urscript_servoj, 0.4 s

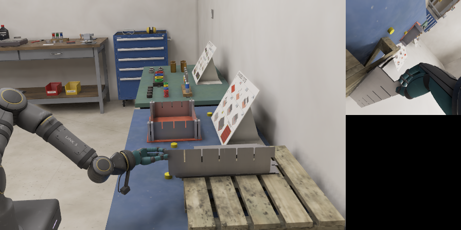R joints -99 63 -61 126 15 -63 -44, 489 302 958, 100 -1 0, 1 100 0, 4, tips 12 32 104, 20 48 105, 5 48 105. Torso joints 531. Base. Camera 490 -741 1444, 3 95 -32, 100 -4 -3
servoj([-1.7192, 1.0945, -1.0731, 2.2053, 0.2652, -1.0920, -0.7651])
rq_move(243)
set_thumb([0.012, 0.032, 0.104])
set_index([0.020, 0.048, 0.105])
set_middle([0.005, 0.048, 0.105])
set_torso([0.531])
set_base([0.000, 0.000, 0.0000])

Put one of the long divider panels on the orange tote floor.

rq_move(222)
set_thumb([0.012, 0.028, 0.104])
set_index([0.020, 0.050, 0.105])
set_middle([0.005, 0.051, 0.105])
